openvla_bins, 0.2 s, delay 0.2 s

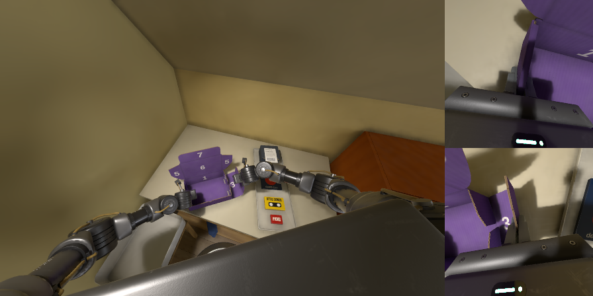R 102 185 888, -12 29 95, 96 -20 19, 2. L -206 274 874, -14 19 97, 96 -22 18, 9. Base. Camera 875, 0 -63 -78

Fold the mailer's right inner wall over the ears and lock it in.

111 125 116 127 123 132 0 128 128 128 128 128 128 18 128 128 128
